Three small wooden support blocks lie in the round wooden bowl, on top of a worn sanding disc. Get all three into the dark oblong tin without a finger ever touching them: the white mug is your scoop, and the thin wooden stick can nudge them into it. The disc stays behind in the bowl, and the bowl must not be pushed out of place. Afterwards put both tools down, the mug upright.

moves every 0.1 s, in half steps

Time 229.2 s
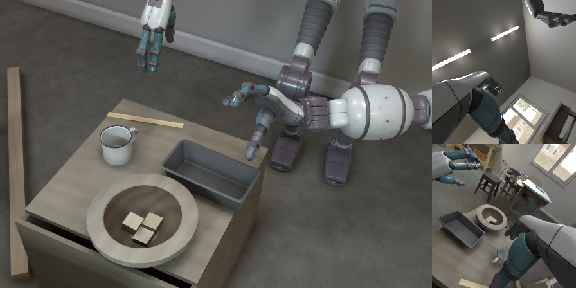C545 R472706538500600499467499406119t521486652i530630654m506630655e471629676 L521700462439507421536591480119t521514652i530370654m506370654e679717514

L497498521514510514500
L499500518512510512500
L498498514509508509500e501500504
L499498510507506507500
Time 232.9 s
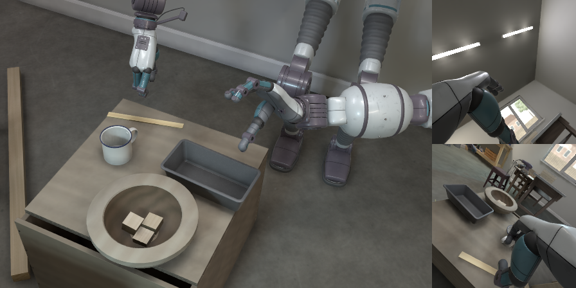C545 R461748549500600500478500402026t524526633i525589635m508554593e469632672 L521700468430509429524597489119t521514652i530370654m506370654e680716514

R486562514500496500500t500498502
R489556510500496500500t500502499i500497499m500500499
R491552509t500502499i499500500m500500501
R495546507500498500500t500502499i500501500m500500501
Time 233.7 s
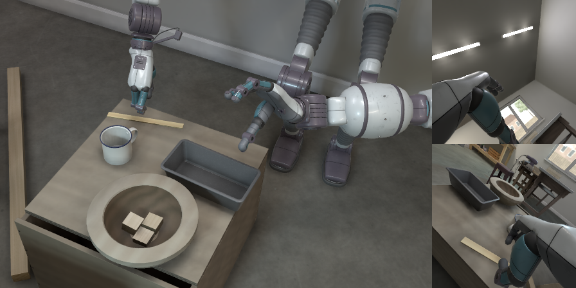C545 R459765552500600500481500402024t524528633i525589635m508554593e467641668 L520700468430509429524597489119t521514652i530370654m506370654e680716514

R500516500
R500510500
hold
hold
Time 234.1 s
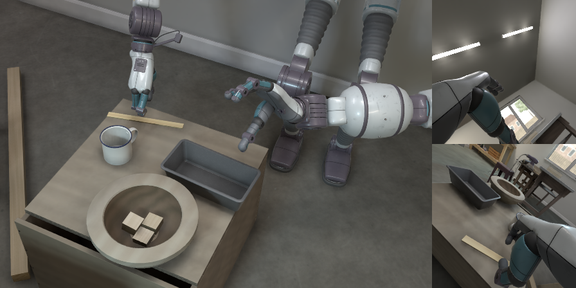C545 R459767552500600500481500402024t524528633i525589635m508554593e468643667 L520700468430509429524597489119t521514652i530370654m506370654e680716514

hold
R496514499
R493530497
R491546495
R493548495
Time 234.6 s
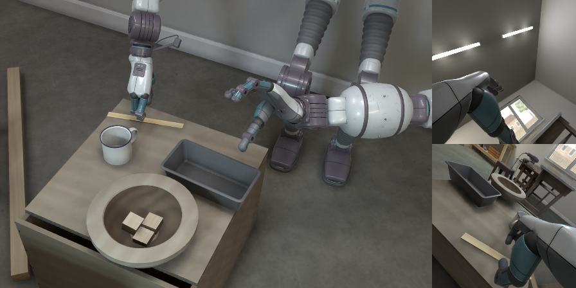C545 R458772551500600500481500402024t524528633i525589635m508554593e467646665 L520700468430509429524597489119t521514652i530370654m506370654e680716514

R497538496
R500524500
R500512502
hold
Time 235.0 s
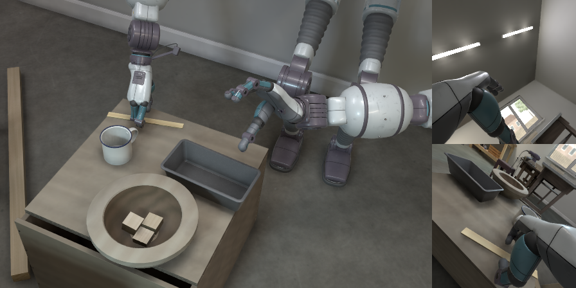C545 R457778551500600500481500402024t524528633i525589635m508554593e468650664 L521700468430509429524597489119t521514652i530370654m506370654e680716514

hold
hold
R500506500
R500512500
R500516500
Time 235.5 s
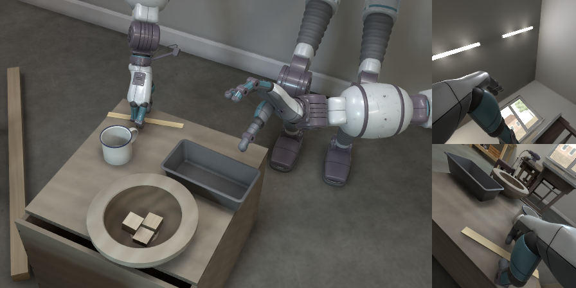C545 R457779551500600500481500402024t524528633i525589635m508554593e468651663 L521700468430509429524597489119t521514652i530370654m506370654e680716514

R500516500
R500510500502500500500
hold
hold
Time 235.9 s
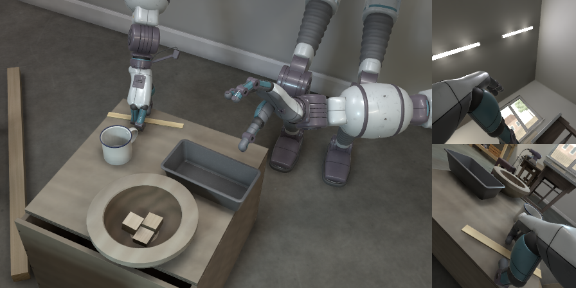C545 R457781551500600501481501402024t524528633i525589634m508554593e468653662 L521700468430509429524597489119t521514652i530370654m506370654e680716514

hold
Rt500503501i500497501
Rt500505501i500496501
Rt500504500i500496501
Rt500503499i501495500
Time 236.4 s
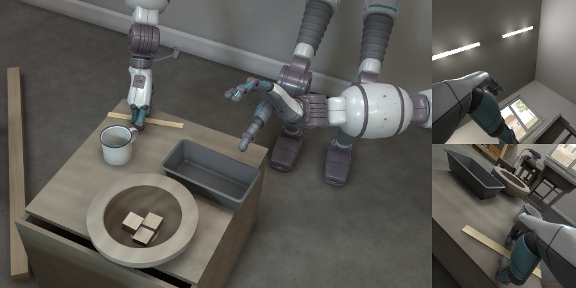C545 R457781551500600500481501402018t524532633i525585635m508554593e468652662 L521700468430509429524597489119t521514652i530370654m506370654e680716514

Ri501495500
Rt500502500i501495500
Rt500502500i500495500
Rt500503500i500496500
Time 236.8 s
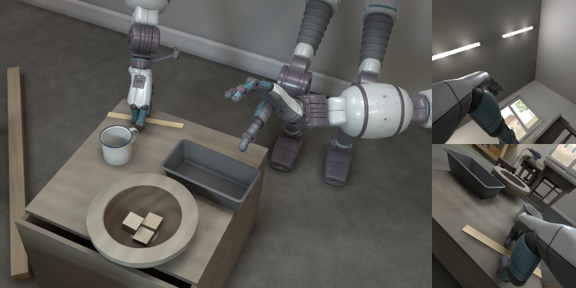C545 R457781551500600501481501402012t524535633i526578635m508554593e468652662 L521700468430509429524597489119t521514652i530370654m506370654e680716514

Rt499503500i500496500
Rt500503500i501496500
Rt500503500i501496501
Rt500503500i500496501
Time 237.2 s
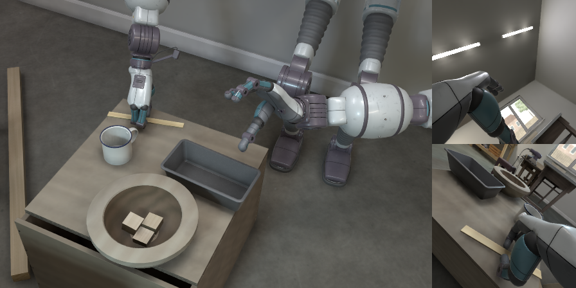C545 R457781551500600501481501402006t524538633i527574635m508554593e468653662 L521700468430509429524597489119t521514652i530370654m506370654e680716514

Rt500504500i500496500
R500502500t500501499i500499499
Rt501503498i501498498m500500497
Ri501497498m500499496
Rt500505499i500495499m500500496
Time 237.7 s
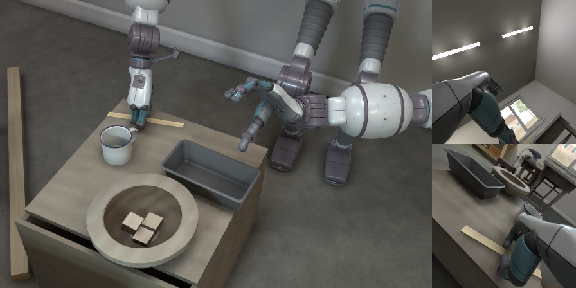C545 R457781551500600501481501402005t524538633i527573635m508554590e468653662 L520700468430509429524597489119t521514652i530370654m506370654e680716514

Rm500500496
R500502500m500500496
Rt501505498i501496498m500500496
hold
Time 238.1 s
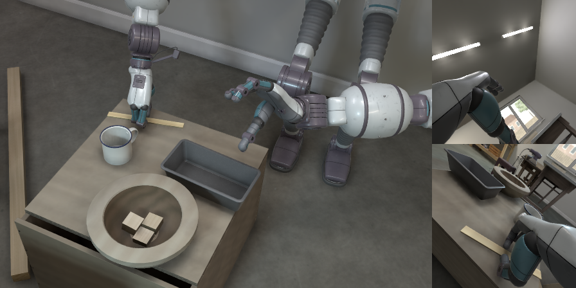C545 R457781551500600501481501402005t524538634i527573636m508554585e468652662 L521700468430509429524597489119t521514652i530370654m506370654e680716514

Rm500500496
hold
R500502500m500500497
Rm500501498
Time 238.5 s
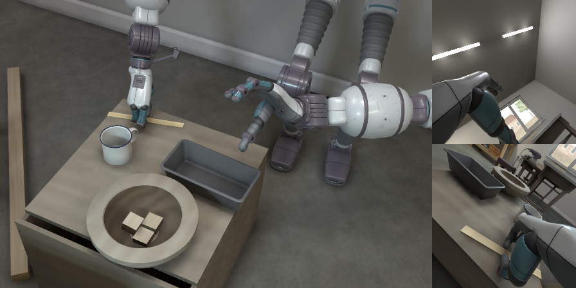C545 R457781551500600501481501402005t524538633i527573636m509554580e468652662 L521700468430509429524597489119t521514652i530370654m506370654e680716514

hold
hold
R500496500
R500490500
R500486500
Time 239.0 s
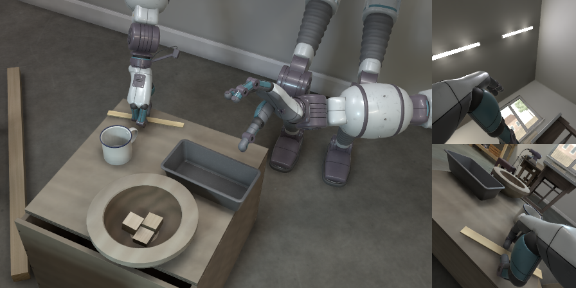C545 R457780551500600501481501402006t524538634i527573636m508555580e468652663 L520700468430509429524597489119t521514652i530370654m506370654e680716514

R500486500
R500490500
hold
hold
hold
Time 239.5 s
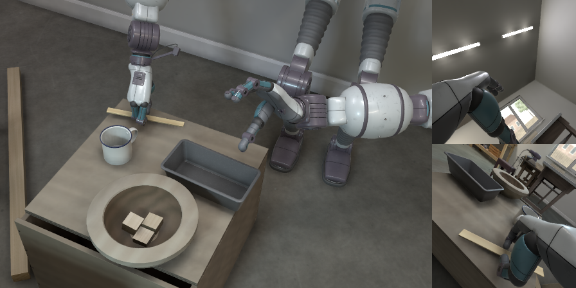C545 R457778551500600501481501402006t524538634i527573636m508555580e467650663 L520700468430509429524597489119t521514652i530370654m506370654e680716514

R500494500t501508497i501493497 L492500499t500497501i500503501m500503500
R500486500t501512495i502489494m500500501 L484500498t500494501i500507501m500507500
R500470498t501513494i502488493m500501500 L477500497t500491501i500509501m500510500
R499454494t501514494i502487493 L479502497t500490500i500510500m500511500
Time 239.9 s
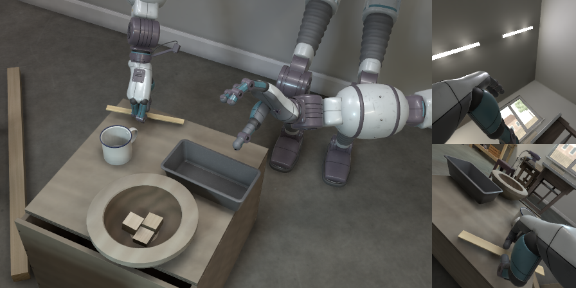C545 R457774551500600501481501402006t523538634i527573635m508556580e467648664 L517700468430509429523597489106t522505653i530380655m506379654e677717514

R497428490m500500499 L482502499t500490500i500509500m500510500
R496408486 L482502499t500489500i500510500m500510500
R495398477500502498500t503515493 L482500499t500489500i500510500m500510500
R495400464 L481500497t500489500i500510500m500511500
